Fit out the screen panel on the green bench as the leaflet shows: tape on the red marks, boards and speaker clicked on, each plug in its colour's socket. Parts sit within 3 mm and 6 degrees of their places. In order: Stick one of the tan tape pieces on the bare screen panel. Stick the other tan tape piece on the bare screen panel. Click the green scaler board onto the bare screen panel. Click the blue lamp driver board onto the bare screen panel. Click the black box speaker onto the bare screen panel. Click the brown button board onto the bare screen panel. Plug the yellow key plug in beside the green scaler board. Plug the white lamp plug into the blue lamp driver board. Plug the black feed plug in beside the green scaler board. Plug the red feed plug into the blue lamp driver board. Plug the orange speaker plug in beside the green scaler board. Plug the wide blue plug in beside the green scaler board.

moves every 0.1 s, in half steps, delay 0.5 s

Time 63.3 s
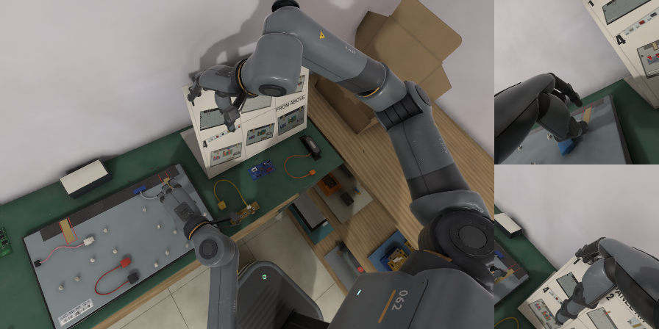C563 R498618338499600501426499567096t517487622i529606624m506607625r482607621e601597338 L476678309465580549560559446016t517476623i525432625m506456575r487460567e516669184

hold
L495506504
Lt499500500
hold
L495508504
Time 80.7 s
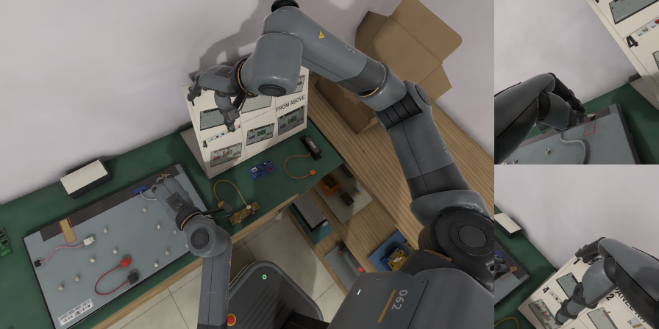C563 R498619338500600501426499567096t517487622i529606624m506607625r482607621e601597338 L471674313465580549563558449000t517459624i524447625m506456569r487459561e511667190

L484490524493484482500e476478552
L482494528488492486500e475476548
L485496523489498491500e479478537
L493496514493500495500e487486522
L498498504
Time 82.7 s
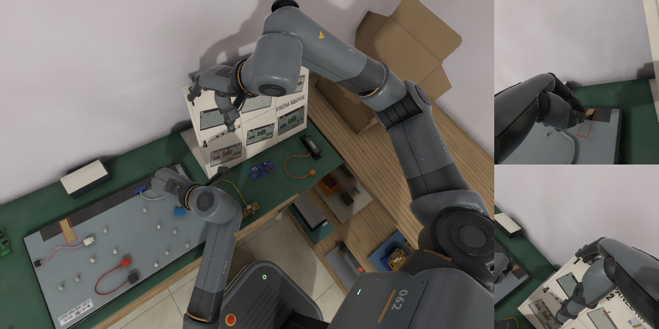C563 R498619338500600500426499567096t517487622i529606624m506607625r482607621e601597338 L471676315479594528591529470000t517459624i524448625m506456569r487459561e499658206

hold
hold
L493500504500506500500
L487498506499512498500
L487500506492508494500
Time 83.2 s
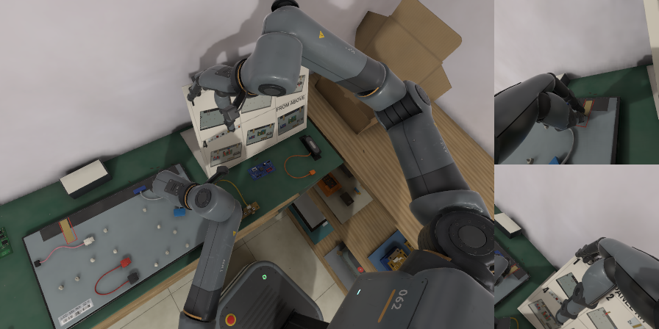C563 R498619338500600500426499567096t517487622i529606624m506607625r482607621e601597338 L471678314483596522592524469000t517459624i524448625m506456569r487459561e498657206

L492502506481504487500
L494504505476500484500e484472537
L497502505473500484500e474462540
L498502504473500484500t501495499i499506498m500500499e474458540
L498504504473500481500t501496499i500505498e477458541
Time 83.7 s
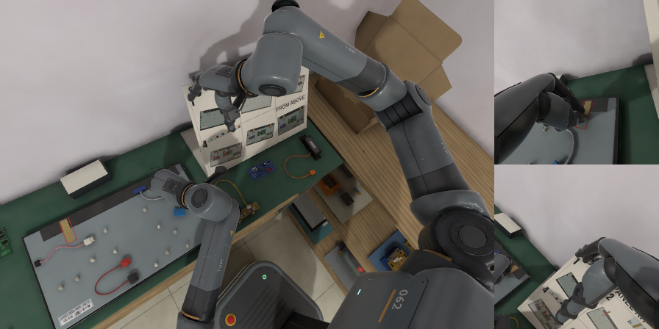C563 R498619338499600500426499567096t517487622i529606624m506607625r482607621e602597338 L470678315486597521591521464000t517459624i524448625m506456569r487459561e496656207

L497506505474500482500t501497499e478456539
L497506505476500484500e483456536
L497506503481500487500m500500501
L500506500487500490500e494476518
Lt502495499
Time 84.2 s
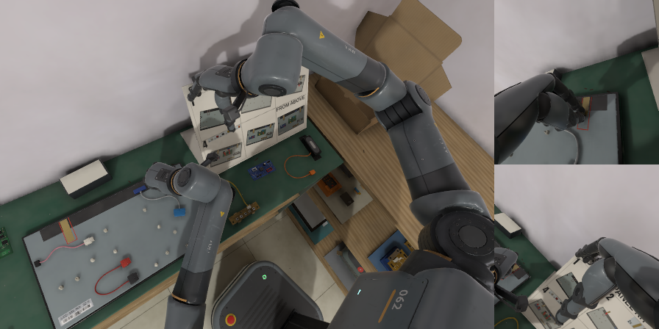C563 R498618338499600501426499567096t517487622i529606624m506607625r482607621e601597338 L469679315501600499592499462000t516458623i524448625m506456568r487459561e491646218

Lm500500499
Lt502494498i499506498r500500499
Lt502493498m500500498r500500498
Lm500500498
L500506500r500499498
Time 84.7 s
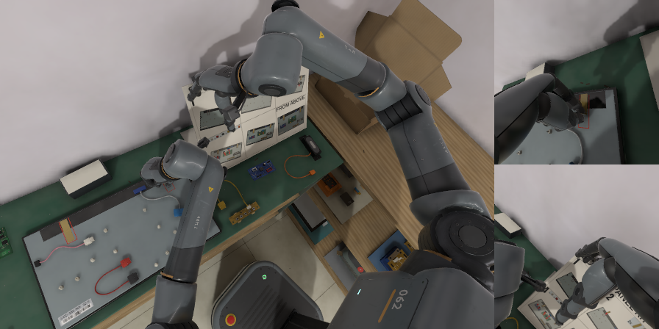C563 R498619338499600501426499567096t517487622i529606624m506607625r482607621e601597338 L469679316513597482591481464000t516459623i524448625m506456569r487459561e488638224

Lm500499498
L502508499
hold
hold
Lt500502500i500498500
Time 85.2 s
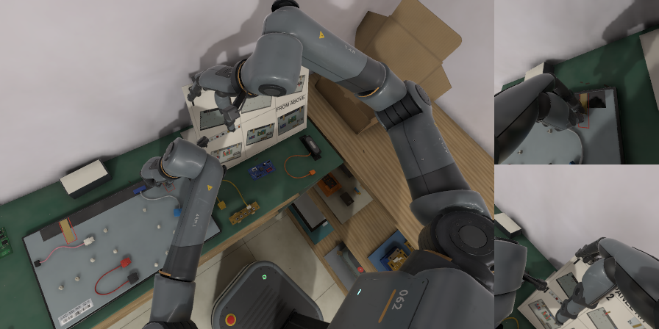C563 R498619338500600500426499567096t517487622i529606624m506607625r482607621e602597338 L469679316513597482591481464000t516459624i524448625m506456567r487459559e488638224

L502508499t499506501
hold
L502508499t499506501
Lt499506501
Lt499506501
Lt499506501
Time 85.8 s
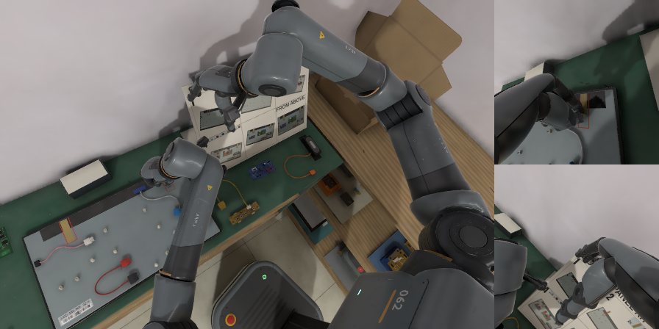C563 R498619338500600501426499567096t517487622i529606624m506607625r482607621e602597338 L469679316513597482591481464000t515459624i524448624m506455565r487458558e488638224

Lt500506501i500498500
hold
hold
Lt500507500i500496501
Lt499506500
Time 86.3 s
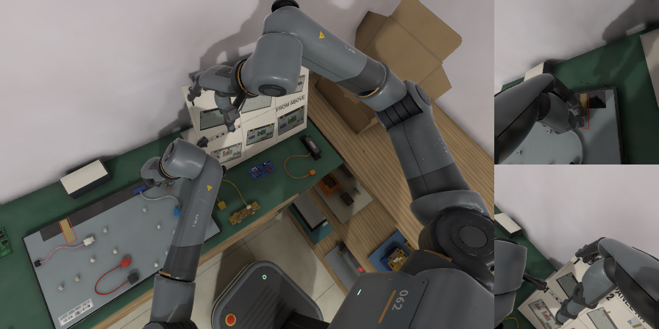C563 R498619338500600501426499567096t517487622i529606624m506607625r482607621e601597338 L469679316513598482591481464000t513467625i524449624m506455565r487458558e488638224

Lt500501499
Lt500501499
Lt499506500
Lt499506500
Lt499506500
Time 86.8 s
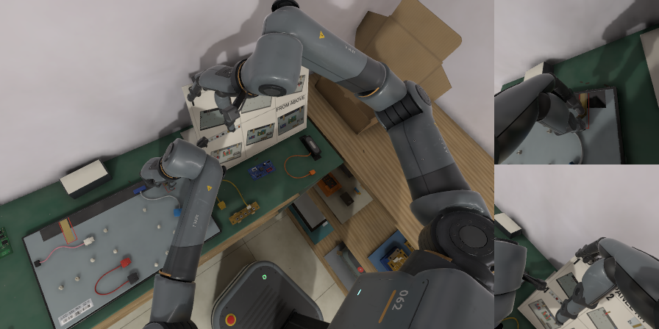C563 R498618338500600501426499567096t517487622i529606624m506607625r482607621e601597338 L469679316513597482591481464006t513474625i524448623m506455565r487458558e488638224

Lt499506500
Lt499506500
Lt499506500
Lt499506499
Lt499506499
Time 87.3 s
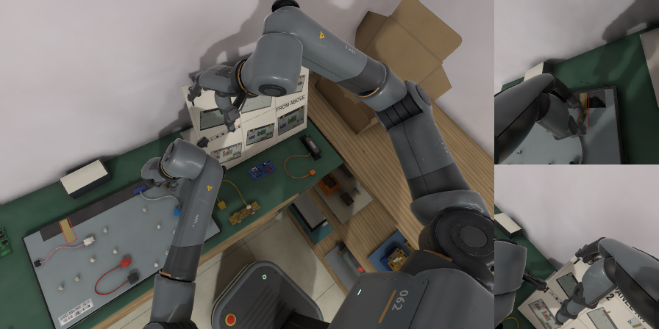C563 R498618338500600501426499567096t517487622i529606624m506607625r482607621e602597338 L469679315513597482591481464012t512480625i524448623m506455565r487458558e488638224

Lt499506499
Lt499506499
Lt499505499
L502504499
L505496496
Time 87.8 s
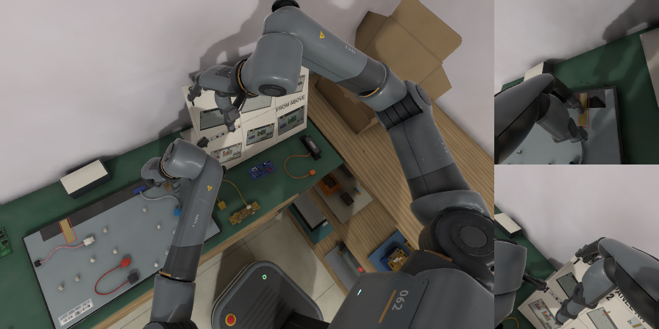C563 R498618338500600501426499567096t517487622i529606624m506607625r482607621e602597338 L469679315513597482591481464020t510488624i524448623m506455565r487458558e488638224

L509488489i500497501
L513492484i500498501
L514502483
L510510487
L503512495
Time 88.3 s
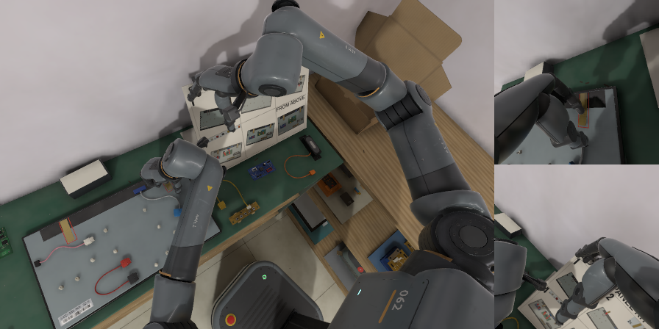C563 R498619338500600501426499567096t517487622i529606624m506607625r482607621e602597338 L469679315513597482591481464028t509495623i524447623m506455565r487458558e488638224

L500506500
L498502501i500499500
L494494508
L486486520
L479486537e497466534
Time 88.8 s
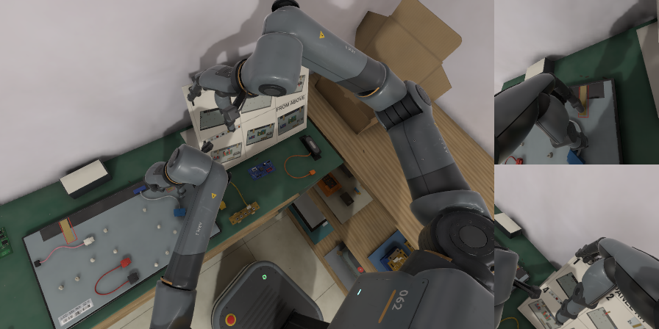C563 R498618338500600501426499567096t517487622i529606624m506607625r482607621e602597338 L472679312513598482591481463029t509496623i524445624m506455565r487458558e487641221

L475498542e493454538
L481508530500502500500e496468527
L490516513
L497516503
hold
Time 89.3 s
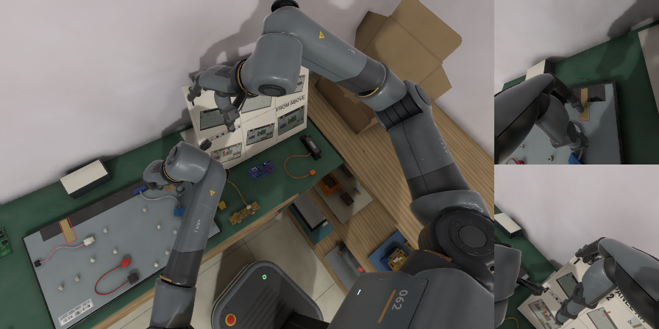C563 R498619338500600501426499567096t517487622i529606624m506607625r482607621e601597338 L470677315513597482591481464030t509496623i524445624m506455565r487458558e487637225

L502500499i500499500
L502490499
L504468492
L507450484
L509456482
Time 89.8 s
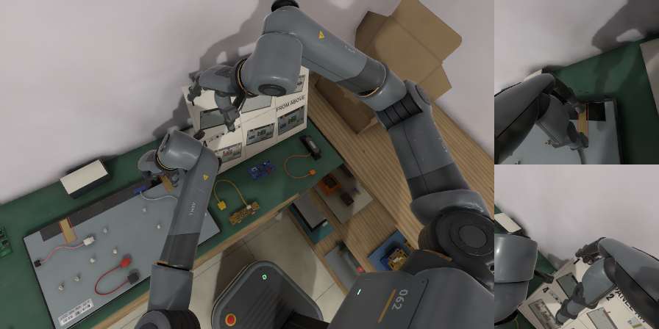C563 R498618338500600501426499567096t517487622i529606624m506607625r482607621e602597338 L466679320513597482591481463029t509496623i524446624m506455565r487458558e487633229

L507470486
L502486493
L502496499
hold
hold
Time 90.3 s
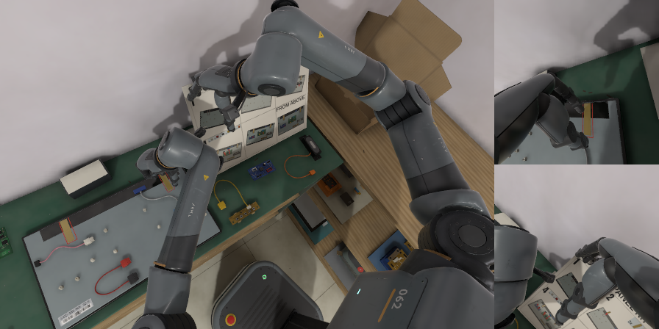C563 R498619338500600500426499567096t517487622i529606624m506607625r482607621e602597338 L467672318513598482591481463029t509496623i524445624m506455565r487458558e485632227

L487502488
L471504475
L452506462
L440506451e468504453
L431508443
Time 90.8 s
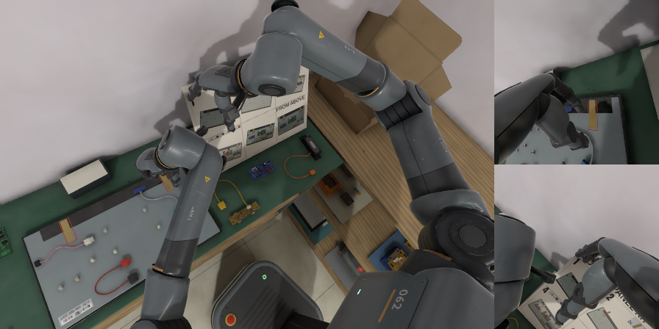C563 R498619338500600500426499567096t517487622i529606624m506607625r482607621e602597338 L468669317513597482591481463029t509496623i524445624m506455565r487458558e485632226

L427508439
L424508439
L424510439
L426510437
L426508437e477494448
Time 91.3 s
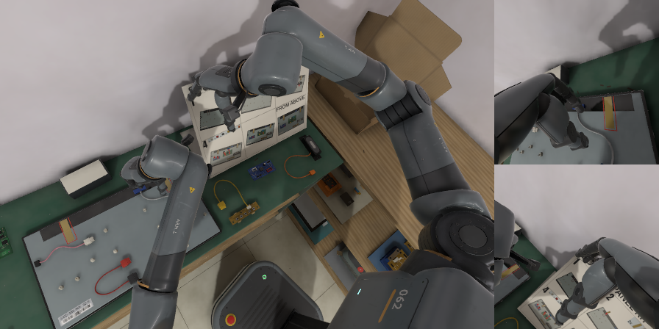C563 R498619338500600500426499567096t517487622i529606624m506607625r482607621e602597338 L457670308513597482591481463029t509496623i524445624m506455565r487458558e478634215

L424508439e479490450
L424510439
L432508445
L444506453
L460504466498498501500
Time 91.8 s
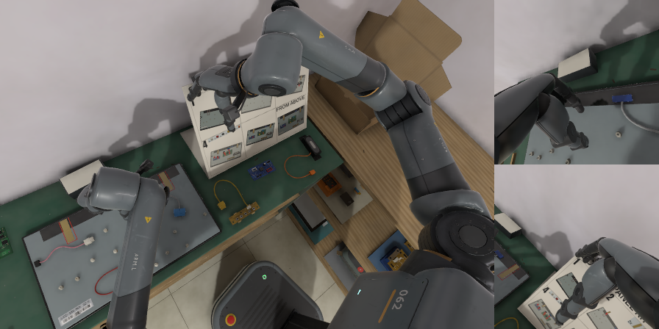C563 R498619338499600500426499567096t517487622i529606624m506607625r482607621e602597338 L437673290513597482591481463029t509496623i524445624m506455565r487458558e472635200

L475502480
L489502491
L497500497
hold
hold
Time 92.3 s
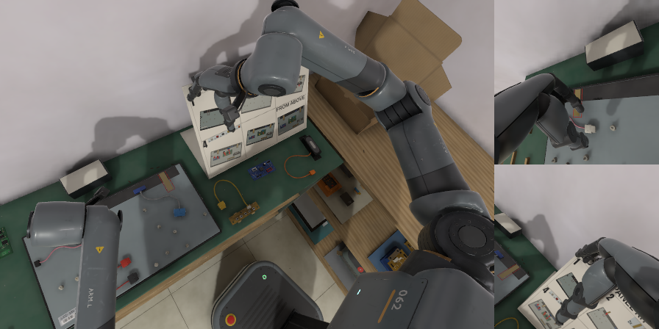C563 R498619338500600500426499567096t517487622i529606624m506607625r482607621e601597338 L419675275514597482591480463029t509496623i524445624m506455565r487458558e469633191

L501508502
L503516500502502499500
L503516500
L500512500
L500508500
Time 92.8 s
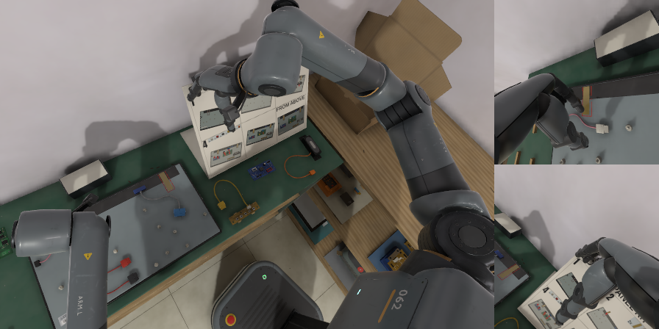C563 R498619338500600500426499567096t517487622i529606624m506607625r482607621e601597338 L416675274513597481591481464029t509496623i524445624m506455565r487458558e469633190

hold
hold
hold
L498488504501500502500
L495478510
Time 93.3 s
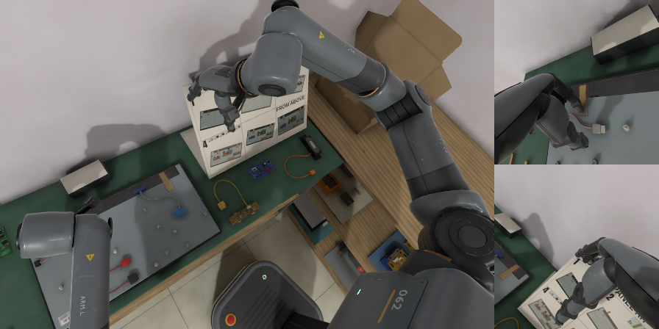C563 R498619338500600500426499567096t517487622i529606624m506607625r482607621e601597338 L417678274514597482591480463029t509496623i524445624m506455565r487458558e470634190

L489486518
L484500524498498501500
L489512518
L498518507
L500514500
L500506497
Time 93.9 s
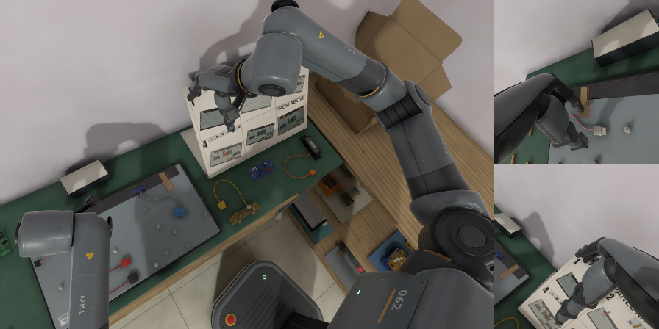C563 R498619338500600501426499567096t517487622i529606624m506607625r482607621e601597338 L416676275513598482591481463029t509496623i524445624m506455565r487458558e469633192

L502496499
L498488501
L492484512
L486484520
L488498520
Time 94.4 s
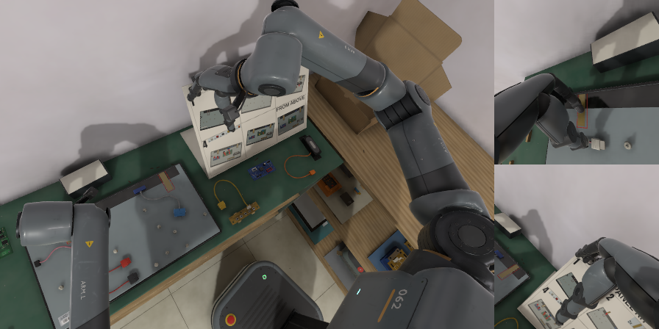C563 R498619338500600501426499567096t517487622i529606624m506607625r482607621e601597338 L414679278513598482591481464029t509496623i524445624m506455565r487458558e470633196

L492510515
L495516507
L498514501
L500510500
L500502500
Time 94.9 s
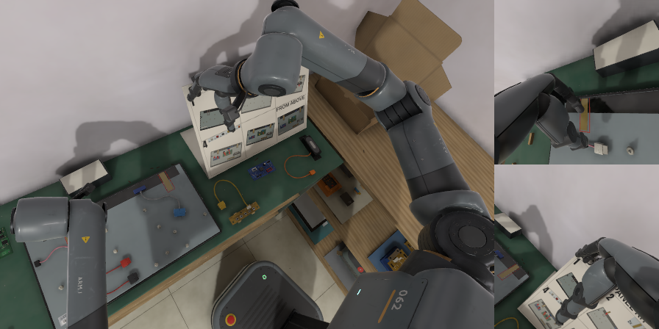C563 R498619338500600501426499567096t517487622i529606624m506607625r482607621e601597338 L412676281513598482591481463029t509496623i524445624m506455565r487458558e470631200

L502488499
L502472499
L503456495e488484489
L507450489
L507458489
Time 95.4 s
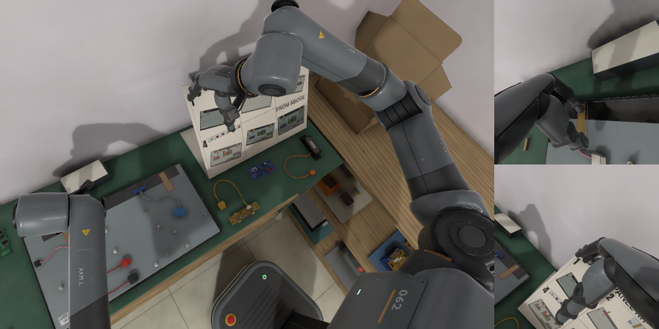C563 R498618338500600501426499567096t517487622i529606624m506607625r482607621e601597338 L411679282513598482591481464029t509496623i524446623m506455565r487458558e470631201

L505472493
L502484496
hold
hold
hold
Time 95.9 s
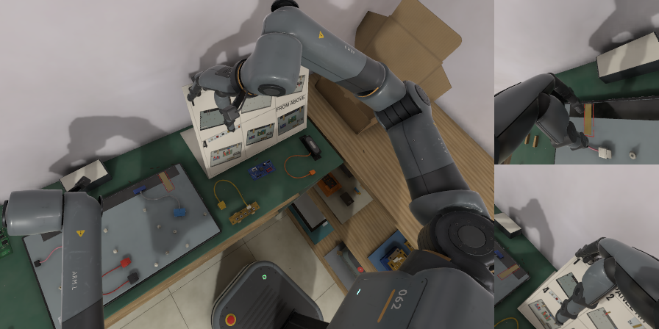C563 R498619338500600500426499567096t517487622i529606624m506607625r482607621e601597338 L412669281512598482591482463029t509496623i524445624m506455565r487458558e468628198

L506514492
L510528484
L515536477500502497500
L518540474
L515534477
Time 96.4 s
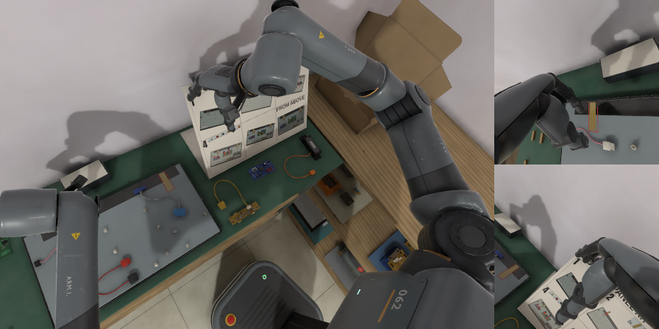C563 R498619338500600500426499567096t517487622i529606624m506607625r482607621e601597338 L413667280513598482591481463029t509496623i524445624m506455565r487458558e468628198

L510524484
L505512493
hold
hold
hold
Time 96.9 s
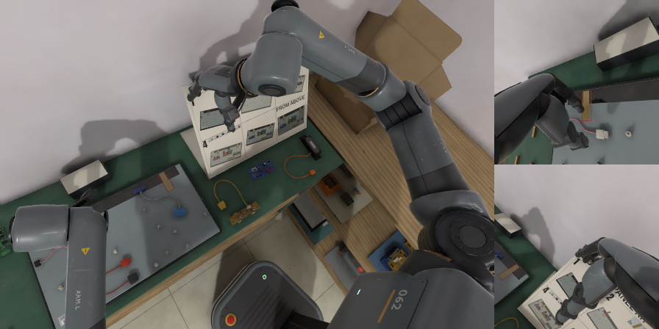C563 R498619338500600500426499567096t517487622i529606624m506607625r482607621e601597338 L416676275514597482591480463029t509496623i524445624m506455565r487458558e469633191

L502502499
L502504499
L500506500
L500508500
L500508500
L500506500
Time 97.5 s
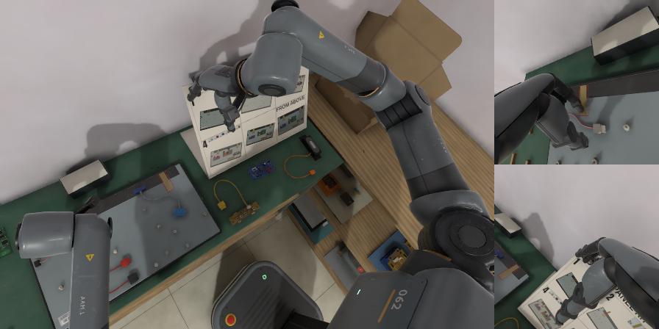C563 R498619338500600500426499567096t517487622i529606624m506607625r482607621e601597338 L417678274514597482591480463029t509496623i524445624m506455565r487458558e470634190

L500508500
L500500500
Li500499501
hold
hold
hold
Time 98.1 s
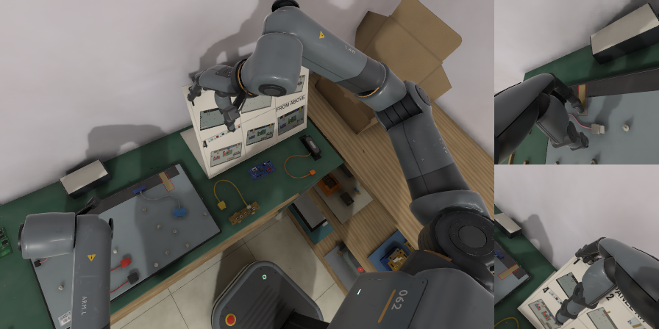C563 R498618338499600501426499567096t517487622i529606624m506607625r482607621e601597338 L417679274513597482591481463029t509496623i524446623m506455565r487458558e470634190

hold
L497502503
L494504508
L492504515
L489502518
L487502519
L489502518
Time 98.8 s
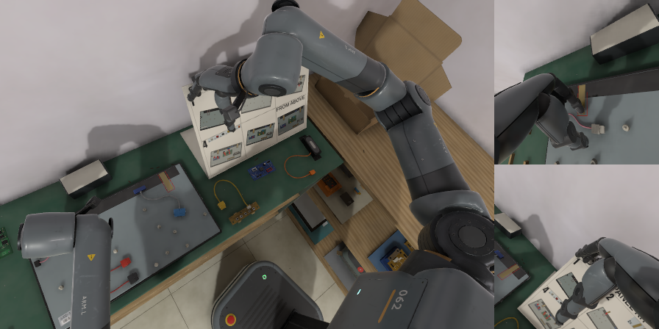C563 R498619338500600500426499567096t517487622i529606624m506607625r482607621e601597338 L417679274514597482591480463028t509496623i524447624m506455565r487458558e470634190

L489502518
L489502518
L489502518
L489502515i500497501
L494502508
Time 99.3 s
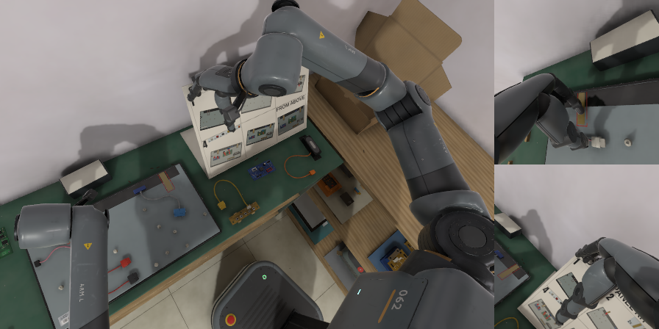C563 R498619338500600501426499567096t517487622i529606624m506607625r482607621e601597338 L414679278514597482591480463028t509496623i524449623m506455565r487458558e470633196

L497502503
Li500498500
hold
L500498500i500498501
L502484499
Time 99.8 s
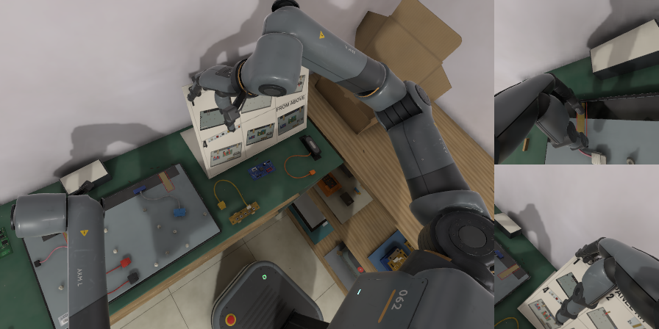C563 R498619338500600501426499567096t517487622i529606624m506607625r482607621e601597338 L411679282514597482591480463027t509496623i524449623m506455565r487458558e470631202

L505470496
L515456490
L524450485
L521458488498500501500
L513472491
L507488496
hold
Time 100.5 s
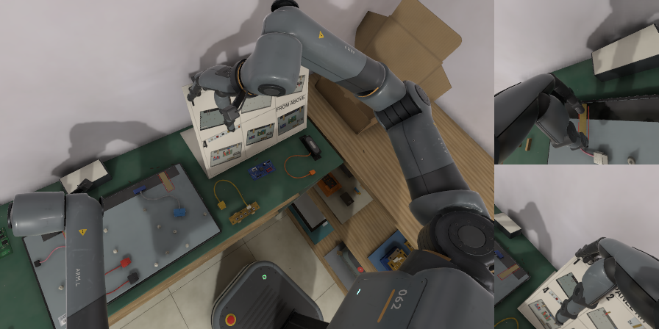C563 R498619338500600500426499567096t517487622i529606624m506607625r482607621e601597338 L412675282514597482591480463028t509496623i524447624m506455565r487458558e469630199

hold
hold
hold
R497500497 L500500494500498500500 B501500498
R498500494 L499500490 B502500496
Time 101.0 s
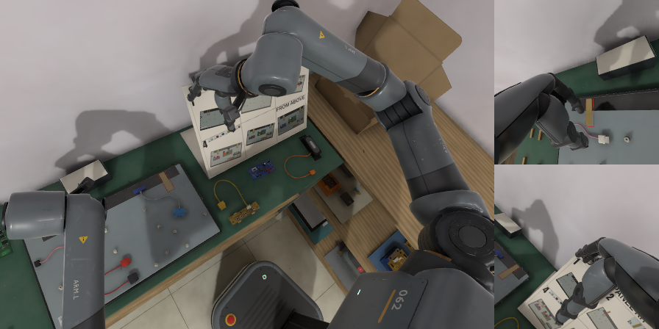C563 R498619338500600500426499567096t517487622i529606624m506607625r482607621e601597338 L416667279513597482591481463028t509496623i524447624m506455565r487458558e468630196

R498500491500498500500 L500500487 B502500492
R497500490 L500500484500498500500 B503500489
R496498485500496500500 L502498480 B505500486
R493500482500496500500 L499500472500496500500 B506500484
R486502478500496500500 L496500461500494500500 B506500481
R482500473500494500500 L494502456500494500500e495500457 B506500480
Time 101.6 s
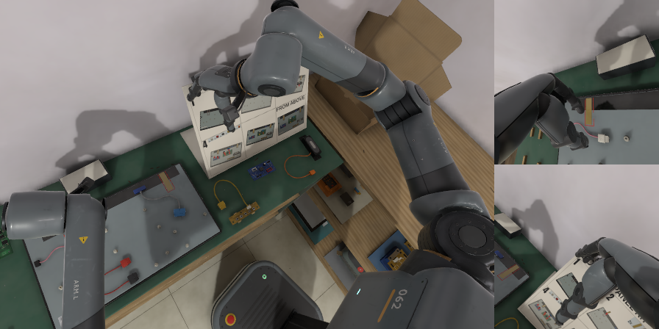C563 R498619338500600501426499567096t517487622i529606624m506607625r482607621e602597338 L416667279513597481591481463028t509496623i524447624m506455565r487458558e468630196

R480498467500492500500 L493498448500494500500 B507500479
R477498464500492500500 L492498444499492498500 B508500478
R473500465500492500500 L489500441499492498500 B508500478
R472500466500492500500 L488502439500492500500 B508500477
R473500465498492501500 L489500438500492500500 B508500478
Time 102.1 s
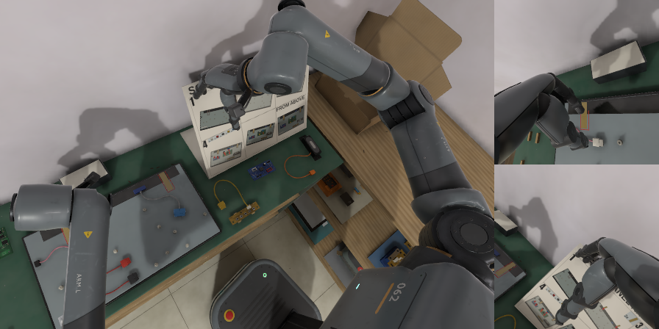C563 R501619341500600501428499569096t517487622i529606624m506607625r482607621e605597339 L418667284512597481590481461028t509496623i524447624m506455565r487458558e464632198

R473500465498492501500 L489498438500490500500 B507500478
R473500465500492500500 L488500439499490498500 B507500480
R472498466500492500500 L488500442499492498500 B506500481
R473500471500492500500 L487500448500492500500 B506500484
R474500472500492500500 L488500452500492500500 B505500486
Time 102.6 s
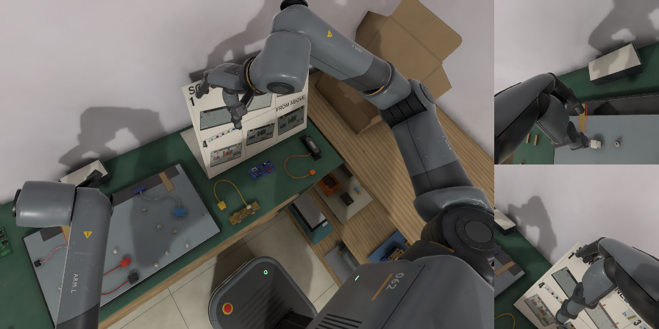C563 R502619341500600501428500570096t517487622i529606624m506607625r482607621e605597340 L418667285512598482590481460028t509496623i524447624m506455565r487458558e459632197

R478500474501492502500 L489500457500494500500 B504500488
R482500479501494502500 L492498462499496498500 B503500491
R483498483500496500500 L493498470499496498500 B502500494
R485498489500496500500e486506499 L495500478500496500500
R488500492 L493500482498496501500
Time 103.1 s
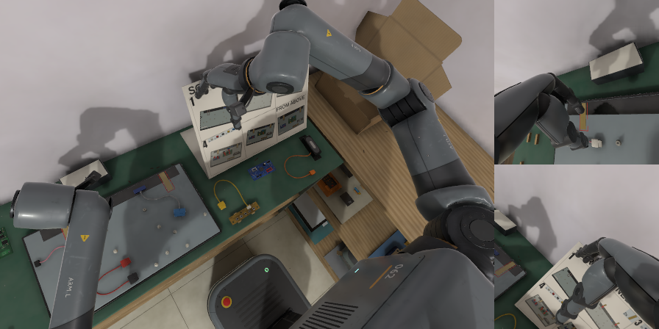C563 R502619340500600500428500569096t517487622i529606624m506607625r482607621e604597340 L418667284512598482590481461028t509496623i524447624m506455565r487458558e457632195

R492500494500498500500 L494500487
R493500495 L497500490500498500500
R497500497 L499500496
hold
hold
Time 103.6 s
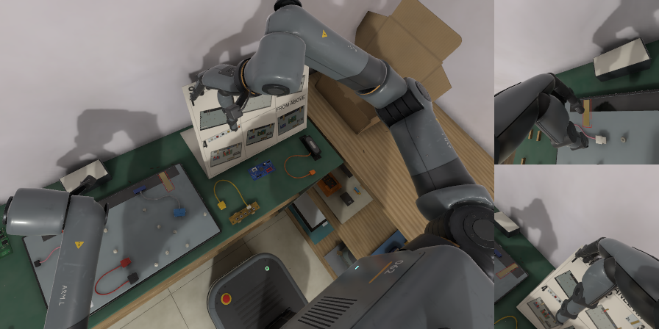C563 R499619339500600501426499567096t517487622i529606623m506607625r482607621e602598340 L417667280513597482591481462028t509496623i524447624m506455565r487458558e456631192

hold
Lt500501500i500496501
Lt502506500i501481504m500500502r500500501
Lt505509501i503463504m500501505r500501503
Lt507512500i504459501m500500506r500501505
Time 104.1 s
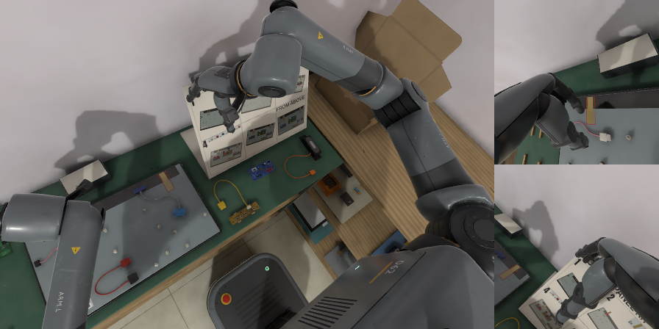C563 R498618338500600501426499567096t517487622i529606623m506607625r482607621e601597340 L416667278513597482591481464028t509496623i524447624m506455565r487458558e457631191

Lt507510499m500500506r500501505
Lt504508498i502482495m500500505r500501505
Lm500501504r500501504
hold
hold
L485502495501502502500t500491502i500501500
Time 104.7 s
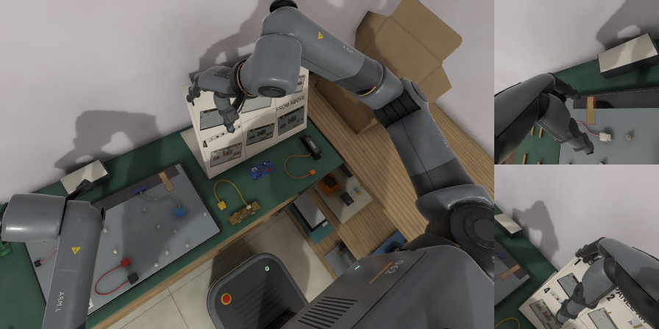C563 R498619338500600501426499567096t517487622i529606623m506607625r482607621e601597340 L416667278513597482591481464061t516508623i528405627m506456571r487459563e457631191

L468504490504506502500t500485502i500506500
L452506483507510505500t500483498i499509500
L438508479508512506500t500487494i499507499
L423510474510514505500t500489488i500507494
L413510474511516507500t500489486i500509489
